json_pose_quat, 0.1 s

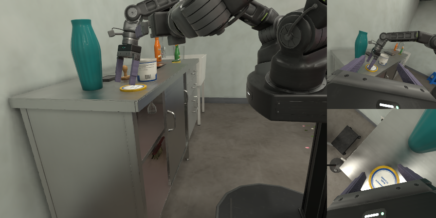R 661 78 941, 16 25 -95, 82 -57 -1, 110. L 440 260 1116, 58 -81 -7, -81 -58 4, 110. Camera 251 861 1092, 29 -90 -31, -96 -28 -7
{"right": {"position": [0.661, 0.078, 0.941], "rotation": [0.072, -0.875, -0.460, -0.132], "gripper": 0.110}, "left": {"position": [0.440, 0.260, 1.116], "rotation": [0.324, 0.656, -0.324, 0.600], "gripper": 0.110}}

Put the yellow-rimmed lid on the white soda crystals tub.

{"right": {"position": [0.661, 0.079, 0.923], "rotation": [0.069, -0.876, -0.461, -0.124]}, "left": {"position": [0.439, 0.260, 1.116], "rotation": [0.324, 0.655, -0.324, 0.600]}}
